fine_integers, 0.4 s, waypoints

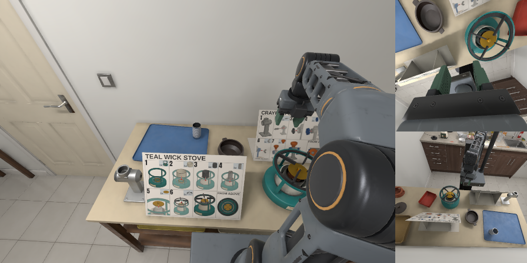R 450 -125 417, 12 -6 -99, -19 -98 3, 47. Base. Head 2 43. Camera 23 169 751, 73 3 -68, 4 -100 0
44951,-12496,41743,30783,-2903,1915,4746,0,0,0,362,7496

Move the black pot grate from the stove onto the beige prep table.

40085,-21261,33215,28442,-8096,5439,2647,4,0,-2,359,7495
